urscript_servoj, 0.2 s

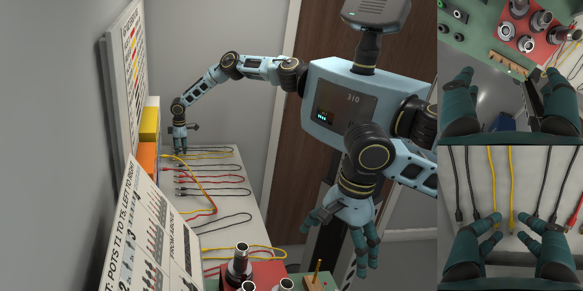R joints 61 85 -113 60 120 -47 -103, 270 -664 858, -3 1 -100, 41 91 0, 25, tips 19 -21 131, 19 20 131, -19 21 131, -19 -21 131. L joints 80 56 -63 102 -92 109 -46, 472 269 1175, 0 0 -100, 0 -100 0, 112, tips 19 66 131, 19 -66 131, -19 -66 131, -19 66 131. Torso joints 825. Base. Camera 952 484 1646, -54 -68 -49, -80 60 5
servoj([1.0728, 1.4886, -1.9751, 1.0393, 2.0920, -0.8265, -1.8049]) # right
rq_move(199) # right
set_thumb([0.019, -0.021, 0.131]) # right
set_index([0.019, 0.020, 0.131]) # right
set_middle([-0.019, 0.021, 0.131]) # right
set_ring([-0.019, -0.021, 0.131]) # right
servoj([1.4009, 0.9806, -1.1028, 1.7761, -1.5988, 1.9086, -0.8017]) # left
rq_move(0) # left
set_thumb([0.019, 0.066, 0.131]) # left
set_index([0.019, -0.066, 0.131]) # left
set_middle([-0.019, -0.066, 0.131]) # left
set_ring([-0.019, 0.066, 0.131]) # left
set_torso([0.825])
set_base([0.000, 0.000, 0.0000])

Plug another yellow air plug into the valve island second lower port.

servoj([1.0583, 1.4714, -1.9808, 1.0247, 2.1124, -0.8129, -1.8124]) # right
rq_move(198) # right
set_index([0.019, 0.021, 0.131]) # right
set_base([0.000, 0.000, -0.0001])
